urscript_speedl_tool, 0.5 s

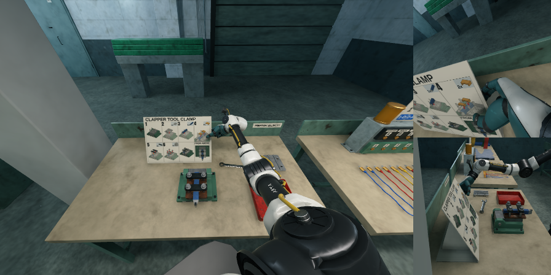R 11 557 678, -83 54 -14, 11 41 90, 34, tips 15 22 124, 24 71 125, 7 71 125, -10 41 62, -22 40 55. Base. Camera 1568, 0 65 76, 100 0 0

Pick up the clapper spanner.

speedl(in_tool([-0.017, 0.005, -0.026, 0.00, 0.00, 0.00]), a=5)
rq_move(162)
set_thumb([0.000, 0.000, 0.000])
set_index([0.000, 0.000, 0.000])
set_middle([0.000, 0.000, 0.000])
set_ring([0.000, 0.001, 0.003])
set_little([0.001, 0.000, 0.006])
set_base([0.000, 0.000, 0.000])
